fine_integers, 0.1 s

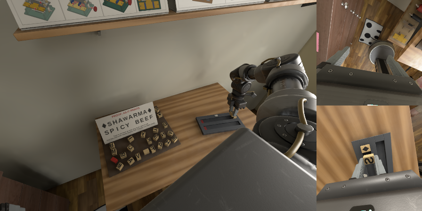R 299 -762 74, -17 -5 -98, -90 42 14, 29. L 399 345 204, 0 0 -100, 0 -100 0, 110. Base. Head -35 47. Camera 116 -46 744, 56 -39 -73, -57 -82 0
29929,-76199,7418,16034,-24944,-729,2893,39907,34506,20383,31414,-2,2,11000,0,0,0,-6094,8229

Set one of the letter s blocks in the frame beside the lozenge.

29870,-76341,6619,16058,-24943,-744,2092,39889,34529,20381,31411,0,-2,11000,2,-2,1,-6090,8229
